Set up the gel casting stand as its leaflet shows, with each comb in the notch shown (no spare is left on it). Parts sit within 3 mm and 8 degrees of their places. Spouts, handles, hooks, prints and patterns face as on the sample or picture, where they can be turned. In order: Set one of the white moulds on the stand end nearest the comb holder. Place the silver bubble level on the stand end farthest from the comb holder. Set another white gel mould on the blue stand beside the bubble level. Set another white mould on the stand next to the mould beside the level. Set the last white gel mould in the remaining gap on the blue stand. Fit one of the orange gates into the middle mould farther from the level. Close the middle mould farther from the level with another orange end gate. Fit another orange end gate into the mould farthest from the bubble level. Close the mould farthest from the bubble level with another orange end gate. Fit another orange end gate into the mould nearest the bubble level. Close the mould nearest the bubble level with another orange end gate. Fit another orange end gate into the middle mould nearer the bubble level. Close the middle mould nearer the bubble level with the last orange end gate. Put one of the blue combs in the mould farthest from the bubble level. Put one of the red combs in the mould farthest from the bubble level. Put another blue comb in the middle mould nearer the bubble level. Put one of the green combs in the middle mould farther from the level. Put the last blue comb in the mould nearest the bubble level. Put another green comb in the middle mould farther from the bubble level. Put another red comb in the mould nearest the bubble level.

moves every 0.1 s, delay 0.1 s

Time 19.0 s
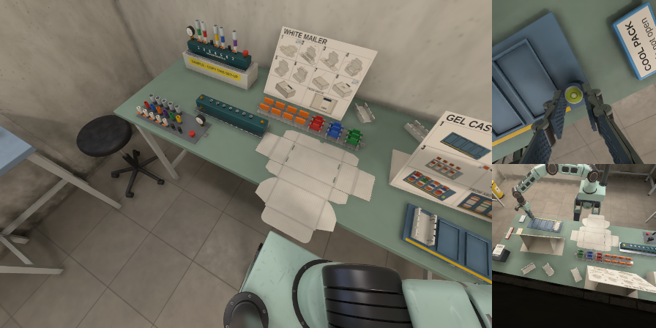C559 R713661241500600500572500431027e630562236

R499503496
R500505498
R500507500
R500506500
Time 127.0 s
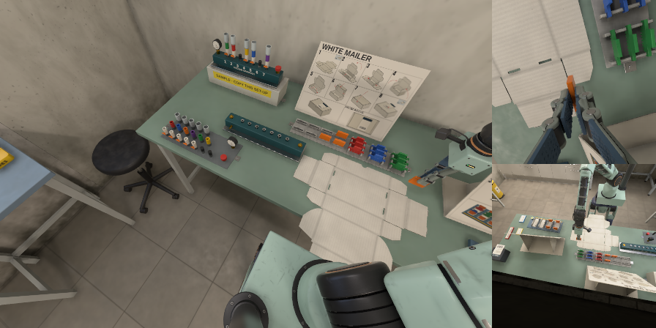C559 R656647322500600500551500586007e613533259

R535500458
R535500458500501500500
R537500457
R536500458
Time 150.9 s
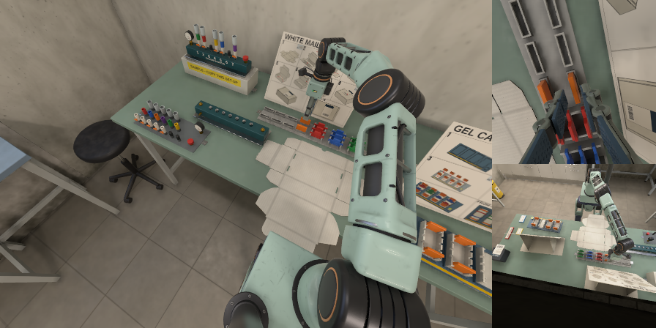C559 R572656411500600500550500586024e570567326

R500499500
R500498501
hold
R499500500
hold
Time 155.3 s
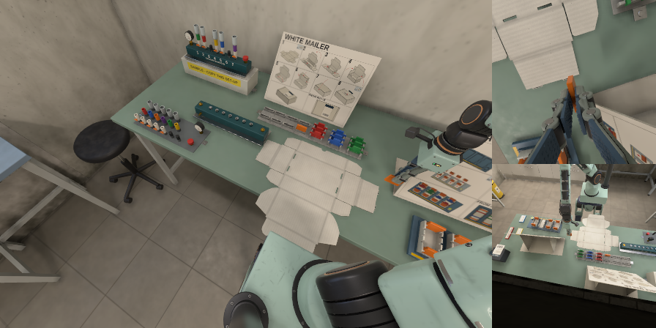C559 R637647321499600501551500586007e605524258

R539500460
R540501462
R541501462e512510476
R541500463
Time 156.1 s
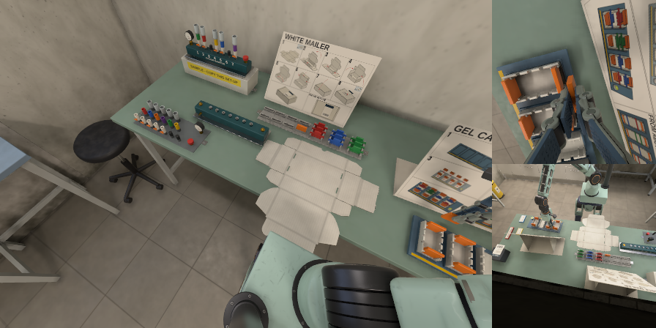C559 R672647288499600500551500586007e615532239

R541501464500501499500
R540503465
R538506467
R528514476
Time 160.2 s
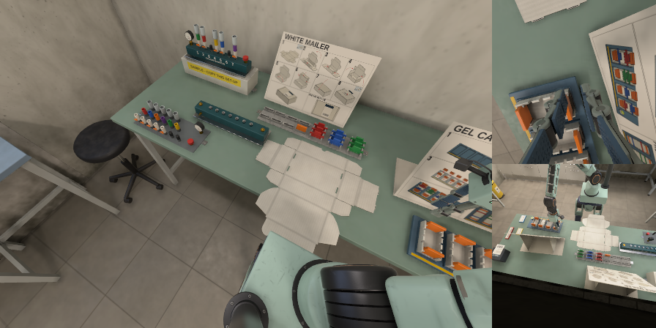C559 R652647301500600500552500585024e608525246

R459499535
R459500537
R460500538
R462500538
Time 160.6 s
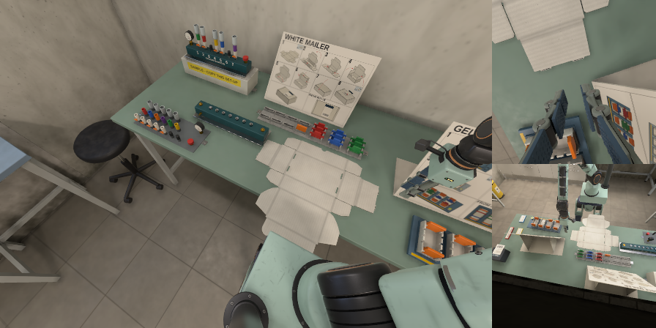C559 R634647317501600500551500586024e603521256

R462500540
R464500540
R465500541
R465500542500499500500
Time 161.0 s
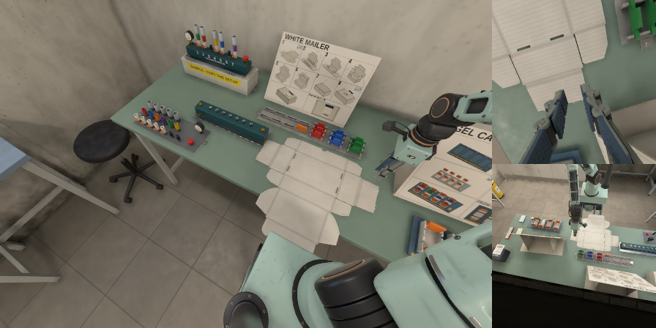C559 R617647335500600500551500586024e599521268

R466500542
R467500542e494511528
R466500542
R467500542
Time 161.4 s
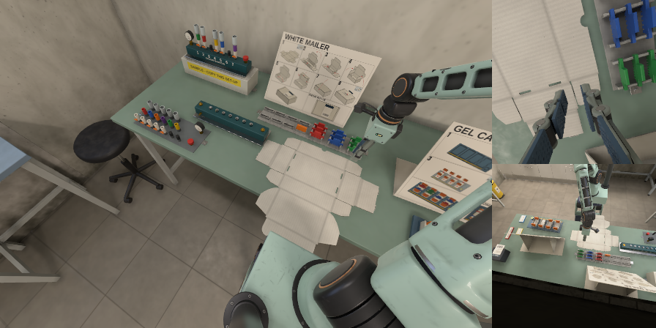C559 R602647353500600500551500586024e595525281

R466500543
R466501543501499500500
R467501542
R467500542
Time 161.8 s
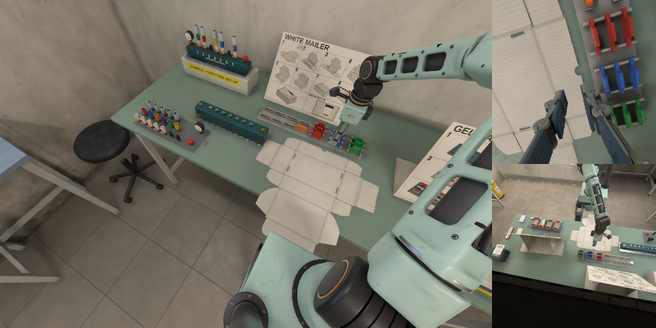C559 R586647374500600500550500587024e588533299

R465500544
R466501543
R468507541
R471513537501499500500
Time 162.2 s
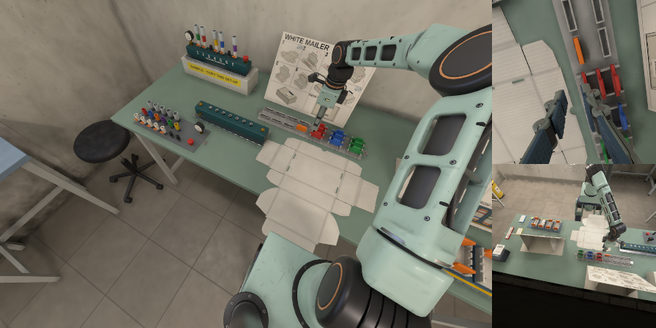C559 R572648391500600500550500587024e581541309

R481520524
R491522511
R498515503
R500505501
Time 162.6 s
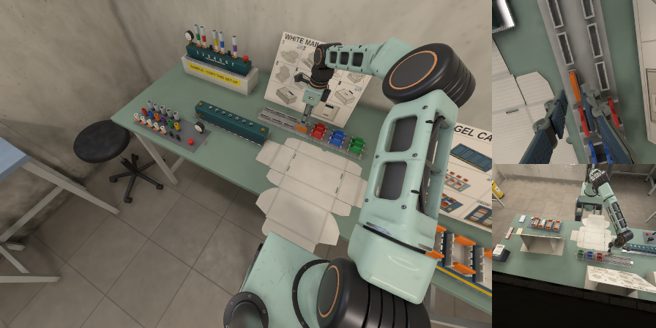C559 R565656400500600500549500587024e574553319

hold
hold
R501505500
R501511500
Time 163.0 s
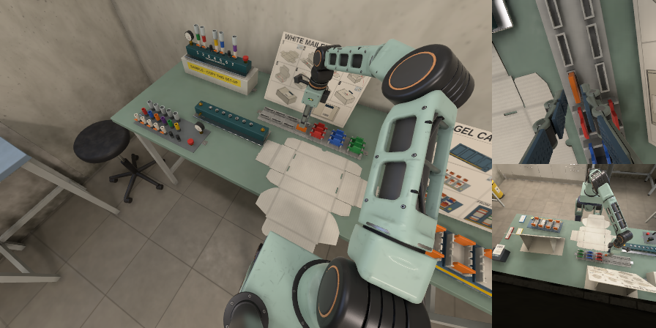C559 R565657400500600501549500587024e575553319

R500515500
R500515500
R500510500
R500504500
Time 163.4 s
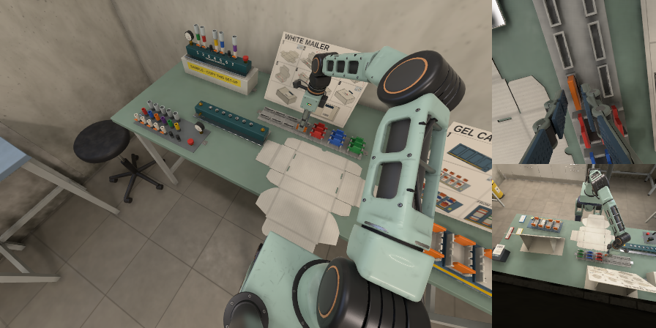C559 R565663400500600500549500587024e575556320

R500501500
hold
R500500500500500500476
hold
hold
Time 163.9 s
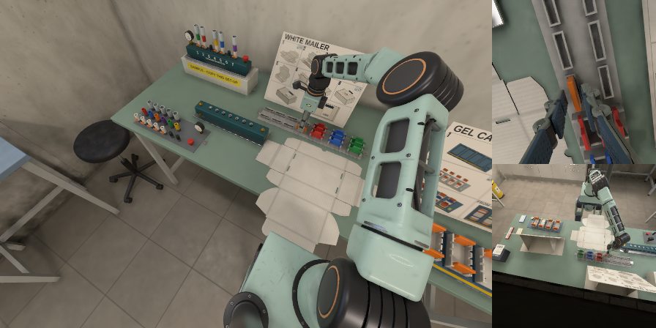C559 R565663400500600501549500587024e575556321

hold
hold
hold
hold
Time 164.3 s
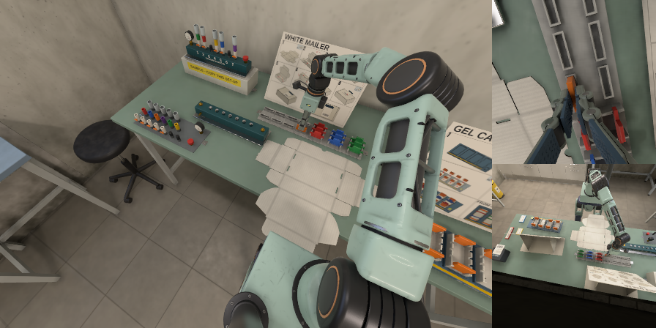C559 R565663400500600501549500587007e575556321

hold
R501488500e502496498
R502475499e503488494
R508464490e508476486
R515463479
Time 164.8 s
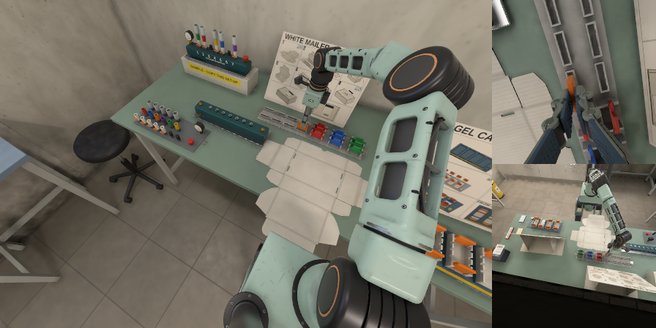C559 R567654398500600501549499587007e577550317

R526473467499500500500
R532489459
R534498457
R535500455
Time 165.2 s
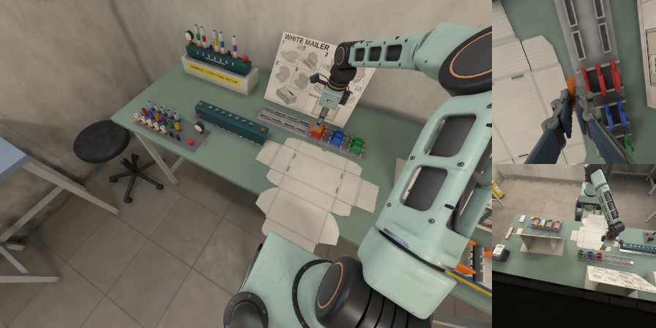C559 R578647384500600501549499587007e583539307

R533500456499501500500
R534500456
R535499455
R534499456500500501500e516487467
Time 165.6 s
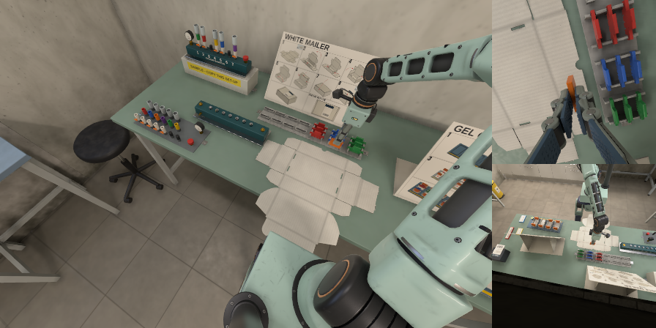C559 R593647365500600501550499587007e590530293

R534500456e515488466
R534500456e512489468
R534500456499501500500e510490469
R534500457
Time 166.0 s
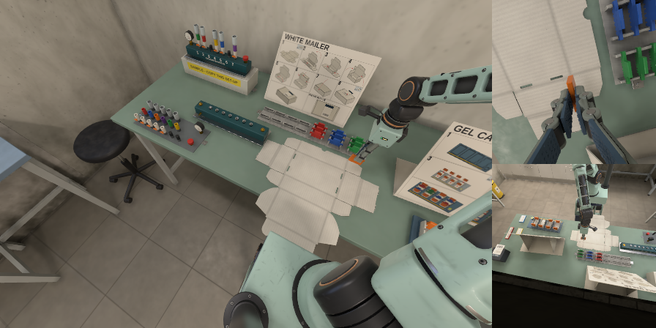C559 R608647345500600501550499587007e596524278

R534500456
R534499457
R534500456
R534500456
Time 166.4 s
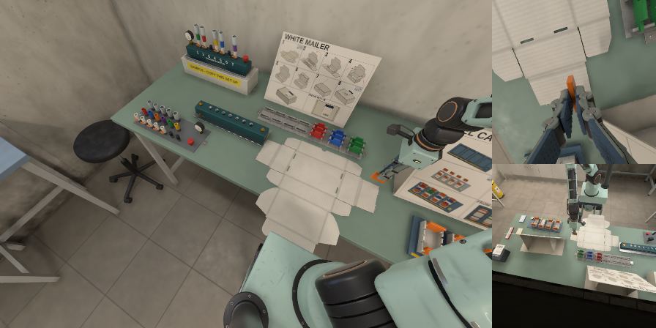C559 R625647323500600500550500586007e600520262

R533500457500501500500
R534500456
R534500456
R535500456
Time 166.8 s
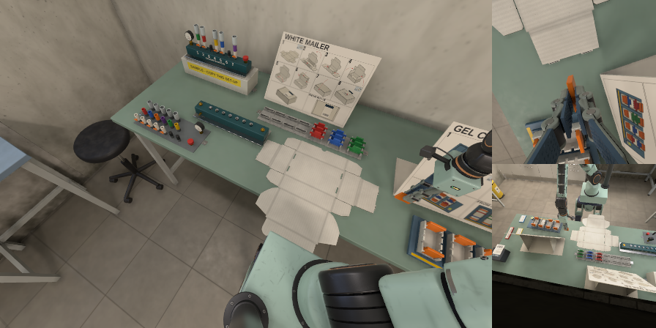C559 R639647304500600501551500586007e602519249

R534500457
R534501457e508506473
R534501456
R534500456
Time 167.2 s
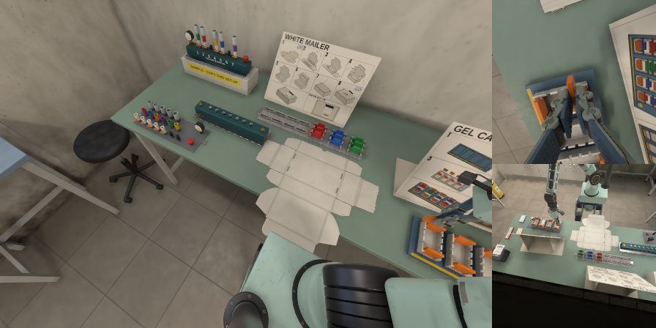C559 R654647285500600500551500586007e605522238

R534500456500501500500
R534500457
R534501457
R534501456
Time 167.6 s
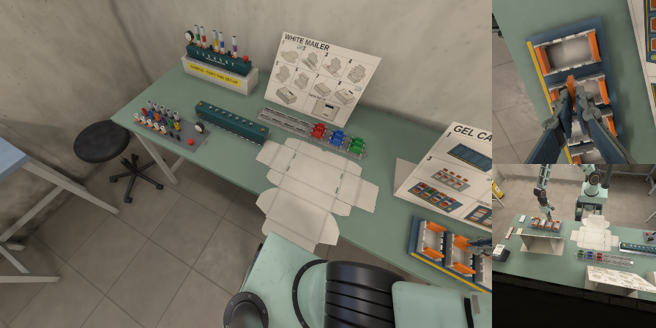C559 R669647265499600501552500585007e609527227

R534503457
R532506460
R522514472
R512519484
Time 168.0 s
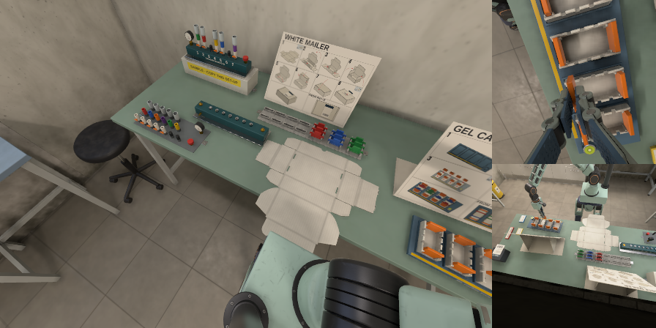C559 R681649249499600501552500585007e612532221

R504513494
R501504499
R500500501
hold
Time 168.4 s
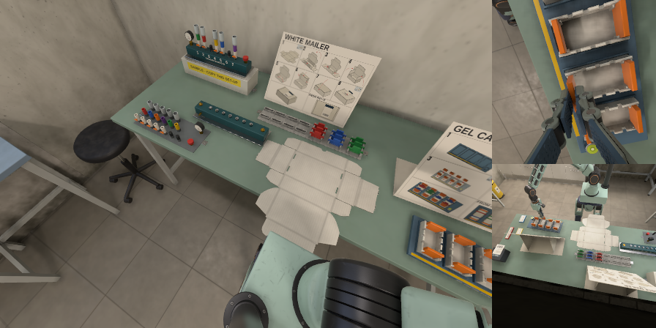C559 R683654247500600500552500585007e615536220

hold
hold
R500504500
R501508499500501500500
R501510499
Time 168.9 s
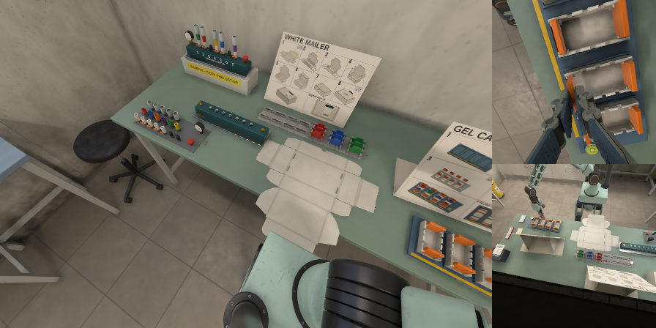C559 R683655247500600500552500585007e615537220

R500509500
R500510500
R500512500
R500512500
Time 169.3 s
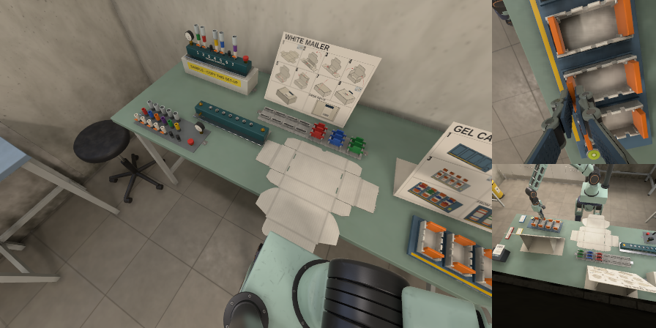C559 R684658247500600500553500585007e617539220

R500512500
hold
R500507500
hold
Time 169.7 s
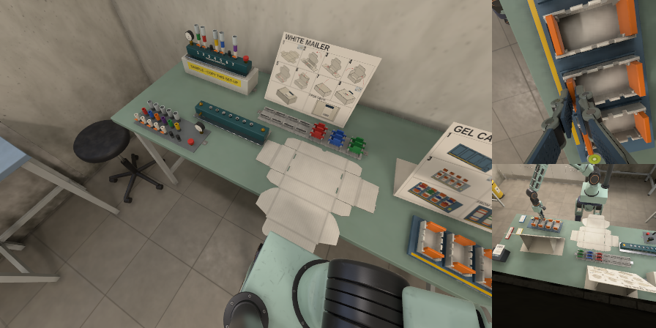C559 R684660247500600500553500585007e618540220

hold
R500504500
R500502500500500501510
R500502500500500501509
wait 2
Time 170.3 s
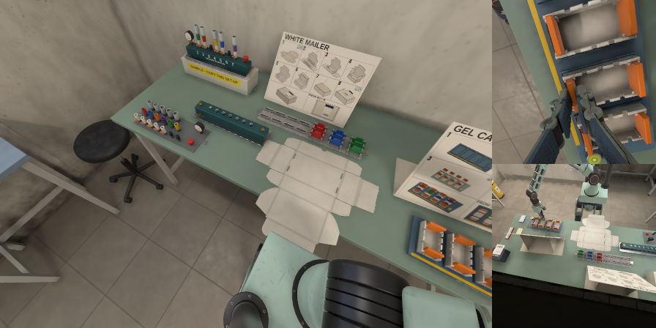C559 R684660247500600500553500585015e617540220

R500497499e498500495
R500488500
R498478502
R490474514
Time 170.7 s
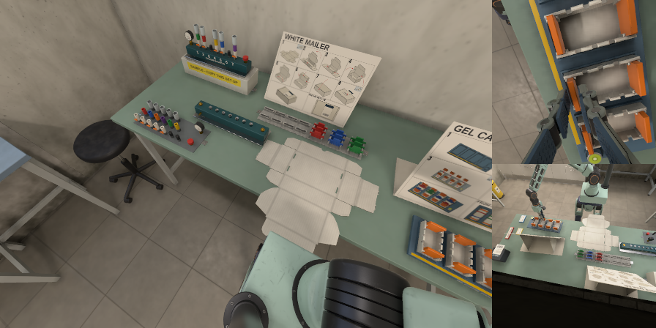C559 R683657247500600500553500585016e615537220

R481478526
R473486538
R469495543500499500500
R467500545
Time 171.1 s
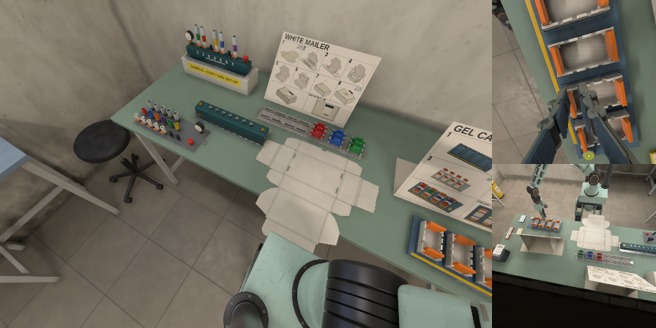C559 R676649257500600500553500585016e612531224

R467500545
R467500544
R468500544
R467500544
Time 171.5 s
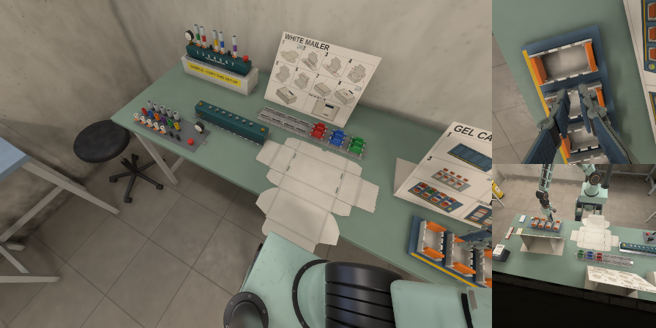C559 R662649277500600500552500585016e608525234

R467500545
R468500544e496497522
R469499545500499500500
R469500545
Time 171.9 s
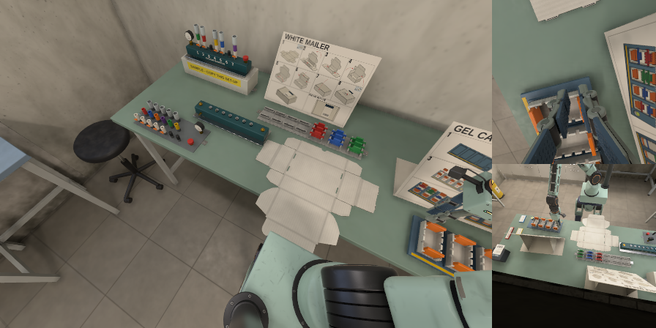C559 R648649297500600500552500585016e606522245

R469500546
R470500546
R471500546
R472500546
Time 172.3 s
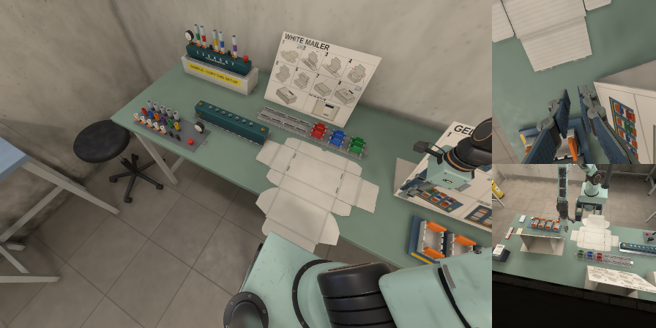C559 R633649319500600500551500586016e603522261

R472500548
R472500549501499500500
R473501548
R474500549
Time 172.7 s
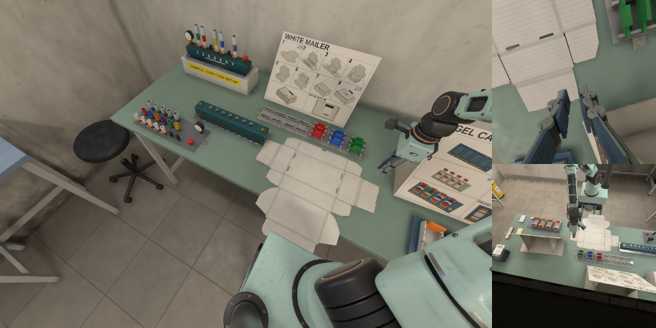C559 R620649340500600500551500586016e601526276

R475500549
R475500549500499500500e494518532
R474501549e493520533
R475503548
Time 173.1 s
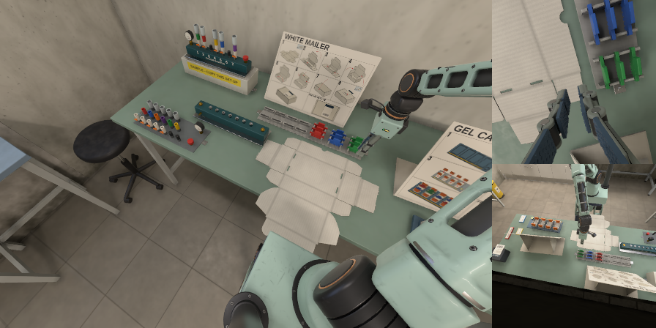C559 R609649362500600499550501587016e598534291

R476506545
R483514531
R491519517
R497513507
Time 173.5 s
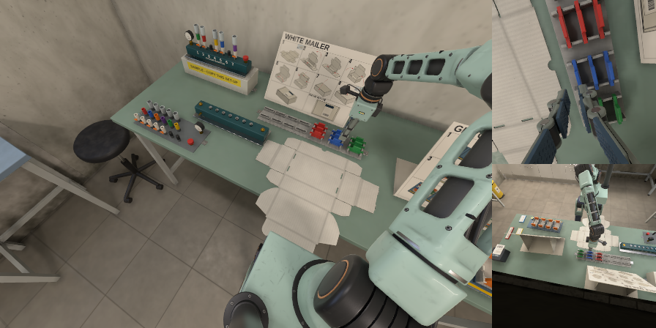C559 R600652377500600499550501587016e594542301

hold
hold
hold
R501506500
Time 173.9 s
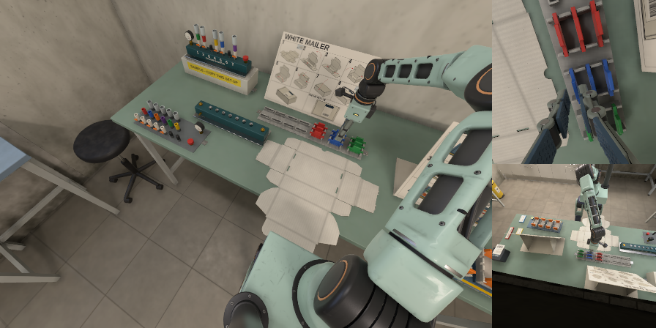C559 R600655380500600500550500587016e594544303

R502511501
R501514501
R500514501
R500510500
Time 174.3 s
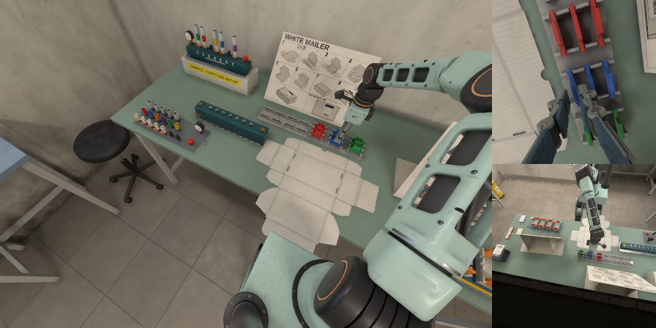C559 R600660380500600500550500587016e595547304

R500505500
R500501500
hold
R500500500500500499484
